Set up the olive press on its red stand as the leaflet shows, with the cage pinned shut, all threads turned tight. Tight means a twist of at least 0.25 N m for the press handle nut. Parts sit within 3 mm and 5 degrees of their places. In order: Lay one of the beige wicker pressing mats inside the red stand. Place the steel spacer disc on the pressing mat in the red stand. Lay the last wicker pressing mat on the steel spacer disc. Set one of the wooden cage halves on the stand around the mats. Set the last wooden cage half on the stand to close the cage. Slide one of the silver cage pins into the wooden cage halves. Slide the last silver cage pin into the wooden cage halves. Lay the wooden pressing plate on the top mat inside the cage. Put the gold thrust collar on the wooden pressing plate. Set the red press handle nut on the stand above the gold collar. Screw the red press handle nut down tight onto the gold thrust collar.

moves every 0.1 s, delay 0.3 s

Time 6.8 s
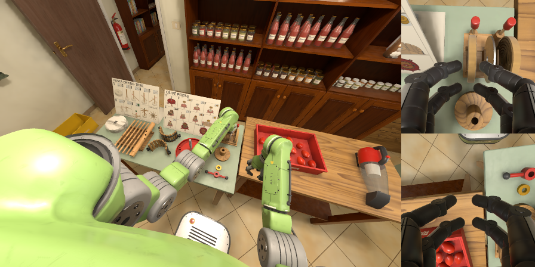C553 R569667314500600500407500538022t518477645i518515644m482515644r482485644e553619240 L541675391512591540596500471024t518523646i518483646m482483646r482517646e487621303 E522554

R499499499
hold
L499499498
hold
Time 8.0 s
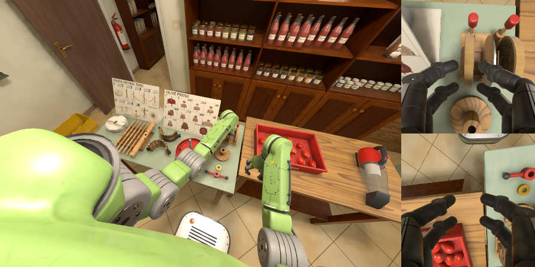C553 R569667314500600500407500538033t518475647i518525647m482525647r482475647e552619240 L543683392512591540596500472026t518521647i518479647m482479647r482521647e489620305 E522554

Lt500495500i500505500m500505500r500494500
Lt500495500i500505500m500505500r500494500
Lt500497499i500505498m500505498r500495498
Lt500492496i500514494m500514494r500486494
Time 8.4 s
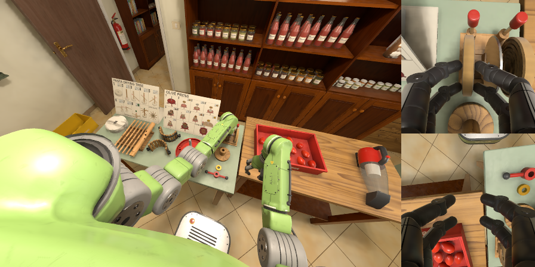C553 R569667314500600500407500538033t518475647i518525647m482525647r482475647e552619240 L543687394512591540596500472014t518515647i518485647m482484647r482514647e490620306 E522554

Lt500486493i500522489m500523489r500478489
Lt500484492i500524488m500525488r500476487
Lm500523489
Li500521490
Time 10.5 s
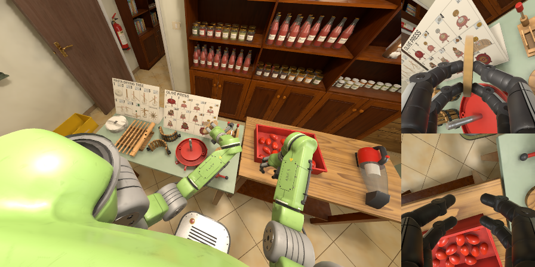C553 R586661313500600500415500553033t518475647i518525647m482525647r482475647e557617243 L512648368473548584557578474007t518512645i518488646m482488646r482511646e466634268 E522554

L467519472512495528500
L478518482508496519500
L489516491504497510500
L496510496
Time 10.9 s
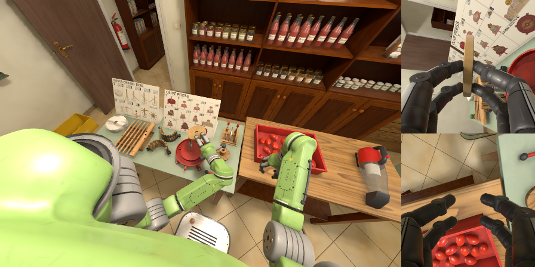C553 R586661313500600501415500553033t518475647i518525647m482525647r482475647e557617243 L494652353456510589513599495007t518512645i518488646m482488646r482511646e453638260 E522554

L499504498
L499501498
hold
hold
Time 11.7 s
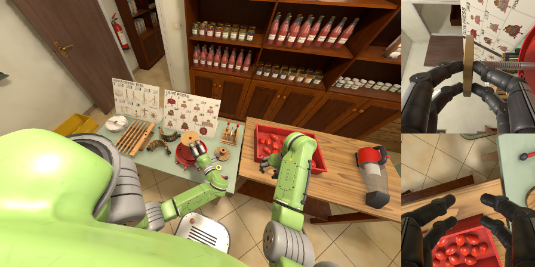C553 R586661313500600501415500553033t518475647i518525647m482525647r482475647e557617243 L489657349452499588500600501007t518511645i518488646m482488646r482511646e453639260 E522554

L498509502
L499509500
L499510499
L499511499499500499500
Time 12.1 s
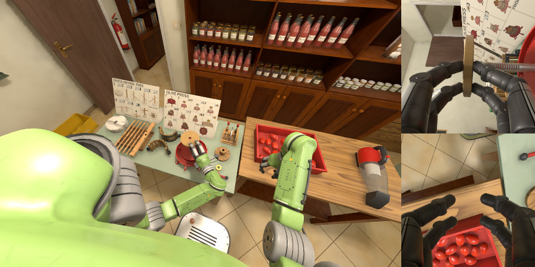C553 R585661313500600501415500553033t518475647i518525647m482525647r482475647e557617243 L489660351453497588499600503007t518511645i518488646m482488646r482511646e453639260 E522554

L500518499497500498500
L500525499495500497500
L499529499494500497500
L499529500493500496500
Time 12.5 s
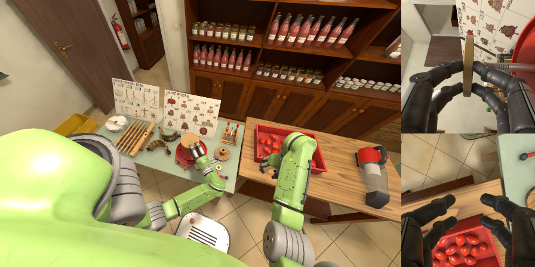C553 R585661313500600501415500553033t518475647i518525647m482525647r482475647e557617243 L489666351453499588500600501007t518511645i518488646m482488646r482511646e455640261 E522554

L499525500493500496500
L499520500493500496500
L499515500492500496500
L499512500491500496500
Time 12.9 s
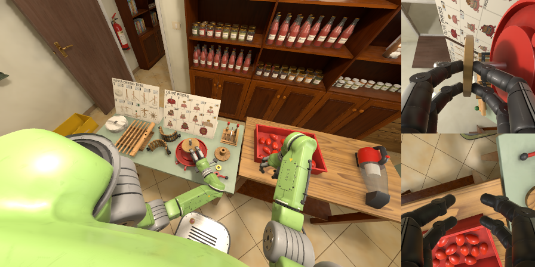C553 R585661313500600501415500553033t518475647i518525647m482525647r482475647e557617243 L489679351453510588505600492007t518511645i518488646m482488646r482511646e456641262 E522554

L498510500492500496500
L498508501493500496500
L498505501495500497500
L498504500
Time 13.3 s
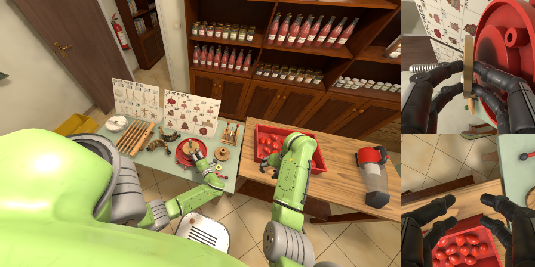C553 R585661313500600501415500553033t518475647i518525647m482525647r482475647e557617244 L488685351454522586511597480007t518512645i518488645m482488646r482511646e456641262 E522554

hold
hold
L499500500500500500500
hold
hold
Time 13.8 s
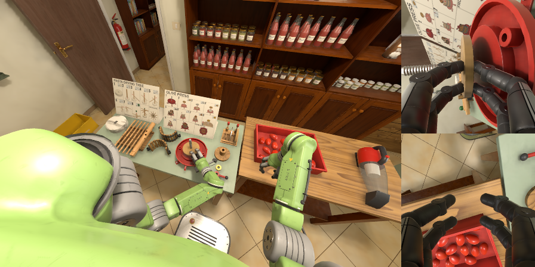C553 R585661313500600501415500553033t518475647i518525647m482525647r482475647e557617244 L489686351455527585514596477007t518512646i518489645m482488645r482511646e455640262 E522554

hold
L499500499
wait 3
L499500500t500490495i500514494m500515493r500483492
L499502500t500497499i500504499m500505499r500495499
L498503500t500501500i500499500m500499500r500501500
Lt500501500i500499500m500499500
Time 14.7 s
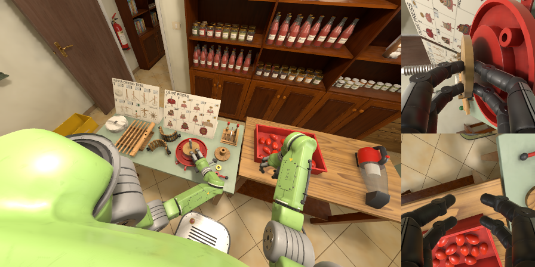C553 R585661313500600501415500553033t518475647i518525647m482525647r482475647e557617244 L489685351454527585514596477007t518512646i518489645m482488645r482512646e455640261 E522554

Lt500502499i500499500m500498500r500501499
Lt500502499i500498500m500498500r500501499
Lt500503499i500498500m500498500r500502499
Lt500504499i500498500m500498500r500503500
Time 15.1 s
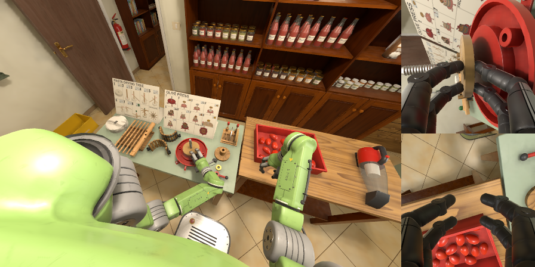C553 R585661313500600501415500553033t518475647i518525647m482525647r482475647e557617244 L489686351455527585514596477011t518514647i518486645m482486645r482514647e455640262 E522554

Lm500499500
L499504499t500504499
L499504499r500503500
Lt500504500
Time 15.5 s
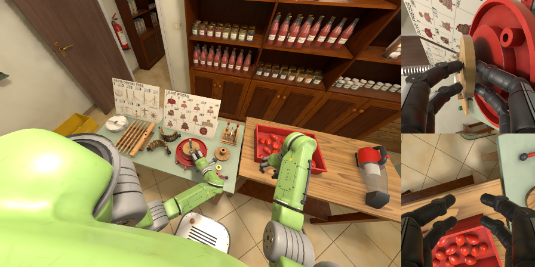C553 R586661313500600501415500553033t518475647i518525647m482525647r482475647e557617244 L489685352455528584515596476015t518515646i518484645m482484645r482515646e455640261 E522554

L499504499t500504500i500501500
Lt500505500r500503501
L500503497
L503502492
L506500486r500503501
L508495481
L511488483501501500500t500503500i500498501m500498501
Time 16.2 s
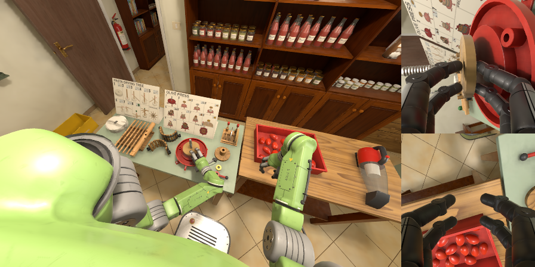C553 R586661313500600501415500553033t518475647i518525647m482525647r482475647e557617244 L489685351455529584515596476015t518516646i518485645m482484645r482516646e455640261 E522554

L520483494499501493500t500494499i500507498m500507498r500490497
L530482507496500484500t500487496i500516494m500516494r500481492
L539485521493498475500t500497501i500498501m500499501r500500501
L545488532490497470500t500499500i500501500m500502500r500499500
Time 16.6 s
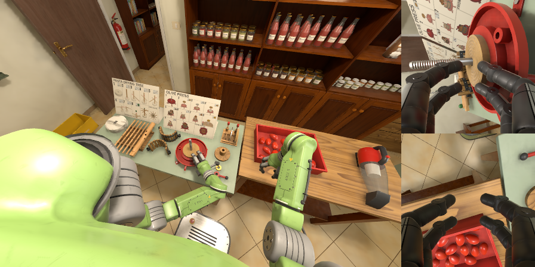C553 R585661313500600500415500553033t518475647i518525647m482525647r482475647e557617243 L493682345456530585516595475020t518520646i518484646m482483646r482518647e454640261 E522554

L548488537488496468500t500505503i500490504m500491504r500509504
L548489537487495468500
L548489537486493468500
L548489537485491469500m500498500
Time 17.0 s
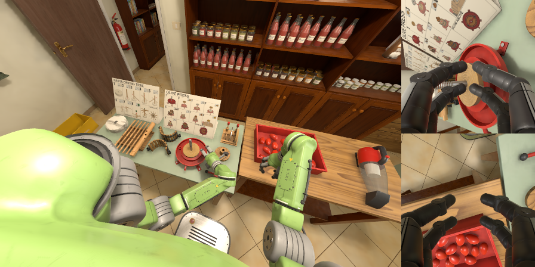C553 R586661313500600501415500553033t518475647i518525647m482525647r482475647e557617244 L511677355469554578551579466008t518514645i518490645m482489645r482511645e467637268 E522554

L547489537483490471500r500501500
L545490536482490473500
L539492531483491477500
L531496525486492482500
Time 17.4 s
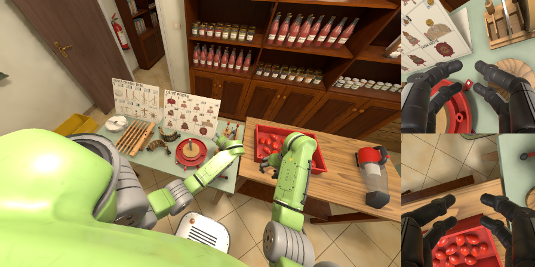C553 R585661313500600501415500553033t518475647i518525647m482525647r482475647e557617243 L533674372492578562584539462016t518516647i518484647m482484647r482516647e483630285 E522554

L518503517491495489500
L508508509496498495500
L501507503
hold
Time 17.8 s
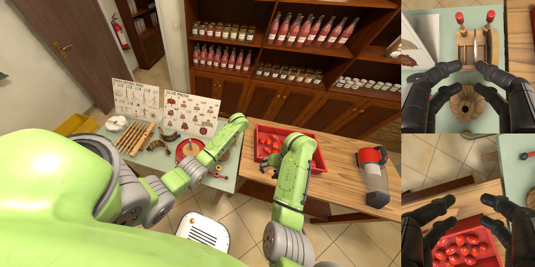C553 R585661313500600501415500553033t518475647i518525647m482525647r482475647e556617242 L550671384510590543595504470016t518516647i518484647m482484646r482516647e492620300 E522554

hold
hold
L501509503499500499500
L503517506
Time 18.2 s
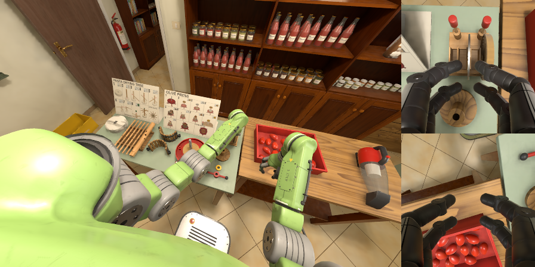C553 R585661313500600501415500553033t518475647i518525647m482525647r482475647e556617243 L551674386512590541596501471016t518516647i518484647m482484646r482516647e492619302 E522554

L502520507
L502519507t500497500i500503500m500502500r500497500
L501517507t500494500i500505500m500504500r500494500
L500514506i500505500m500504500
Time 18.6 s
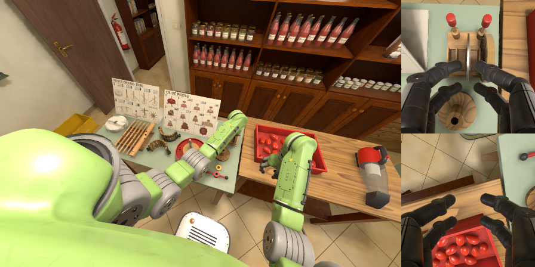C553 R585661313500600501415500553033t518475647i518525647m482525647r482475647e556617243 L552679388512591540596500471016t518516647i518484647m482484646r482516647e494618304 E522554

L500507502t500494500i500506500m500505500r500494500
Lt500494500i500506500m500505500r500494500
L499499499t500494500i500506500m500505500r500494500
Lt500499499i500501499m500505500
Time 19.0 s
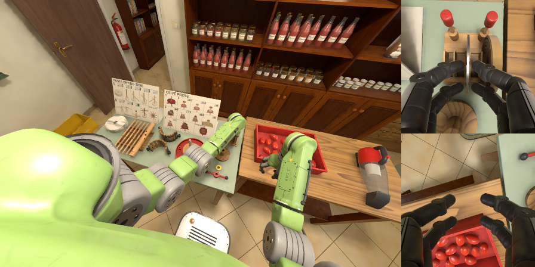C553 R585661313500600501415500553033t518475647i518525647m482525647r482475647e556617243 L553686391512591540596500471007t518511647i518488647m482487646r482511647e496617307 E522554

L499500499t500492496i500511495m500509496r500490495
Lt500480488i500530482m500527484r500472483
Lt500469479i500543468m500540469r500459467
Lt500467477i500545463m500543465r500456463
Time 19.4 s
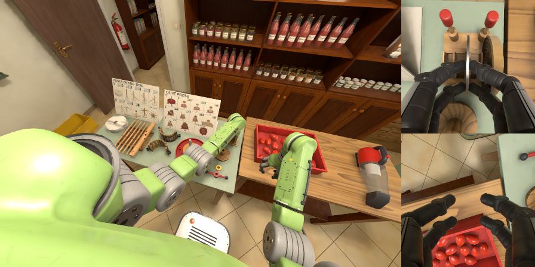C553 R585661313500600501415500553033t518475647i518525647m482525647r482475647e556617243 L553686391513591540596500471001t518508647i518490647m482491647r482508648e496617307 E522554

Lr500457464
hold
hold
hold
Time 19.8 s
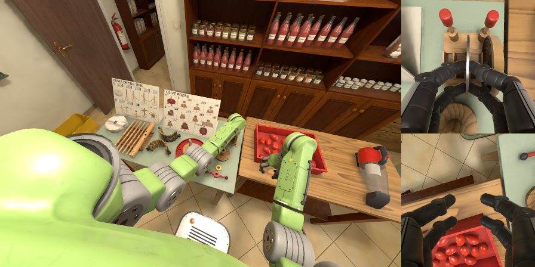C553 R585661313500600501415500553033t518475647i518525647m482525647r482475647e556617242 L553686391513591540596500471000t519505646i518492646m482492646r482505646e496617307 E522554

hold
L499498498
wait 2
L499487499
L498475499
L498463499501500500500
L494458495503501502500
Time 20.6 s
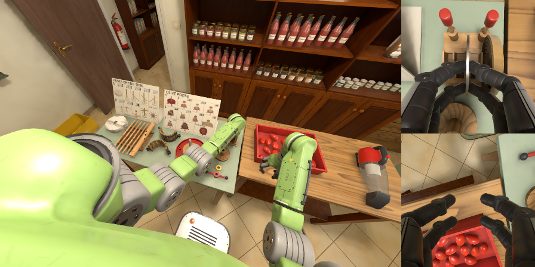C553 R585661313500600500415500553033t518475647i518525647m482525647r482475647e556617242 L553685390512591540596500471000t518505646i518492646m482492645r482505646e495617306 E522554

L481461486510505509500
L467470476516508516500
L456477469521509523500
L450480465524509528500
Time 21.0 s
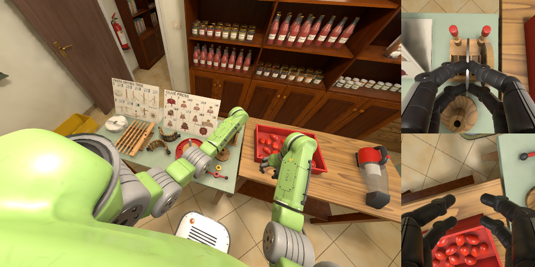C553 R585661312500600500415500553033t518475647i518525647m482525647r482475647e556617242 L549669388509588546594507467000t519505646i518492646m482492645r482505646e492619301 E522554

L449482464523508531500
L448481465522507532500
L449482466521505534500
L448483465520502535500
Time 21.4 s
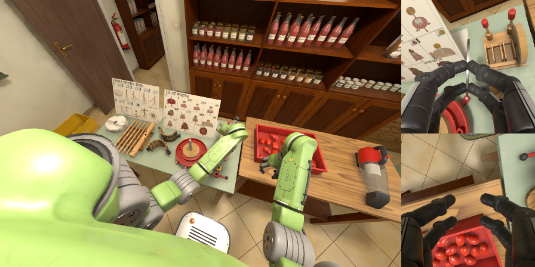C553 R585661313500600501415500553033t518475647i518525647m482525647r482475647e557617243 L528660375487568572578552464000t519505646i518492646m482492645r482505646e479630280 E522554

L448483465518499536500
L449485466517498535500
L455498470515496532500
L463511476512495527500
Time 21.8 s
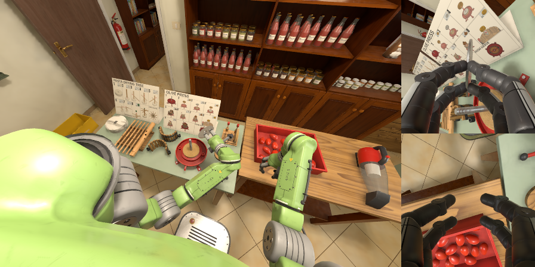C553 R585661313500600500415500553033t518475647i518525647m482525647r482475647e557617243 L506651360465534588539590481000t518505646i518492646m482492646r482505645e462636265 E522554

L477517485508496517500
L489516492504498509500t500469478i500545463r500458466
L496510497502499504500
L499504498
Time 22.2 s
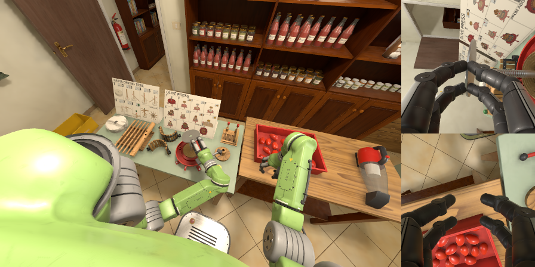C553 R586661313500600501415500553033t518475647i518525647m482525647r482475647e557617244 L490653350454504589504600498000t518505646i518492646m482492646r482505645e452638259 E522554

hold
hold
hold
hold
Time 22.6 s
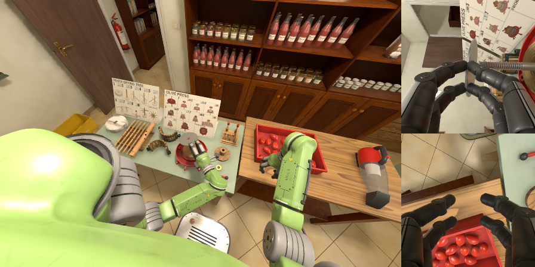C553 R585661313500600500415500553033t518475647i518525647m482525647r482475647e557617243 L489656349453501588501600499000t518505645i518492646m482492646r482505645e452638259 E522554

hold
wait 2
L500500499
Lt500470479m500543464r500458467
hold
